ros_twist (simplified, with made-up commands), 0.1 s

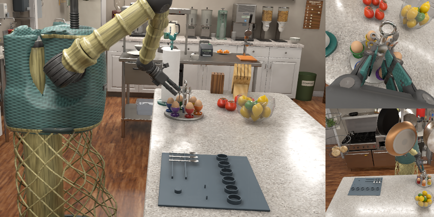R 522 248 150, 69 32 -65, 42 -91 1, 21. Base. Camera 750 -1898 665, -13 95 -28, 99 15 4

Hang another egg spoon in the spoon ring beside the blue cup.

twist: {linear: {x: 0.000, y: 0.000, z: 0.000}, angular: {x: 0.00, y: 0.00, z: 0.00}}
gripper: {position: 0.036}
cmd_vel: {linear: {x: 0.000, y: 0.000}, angular: {z: 0.00}}
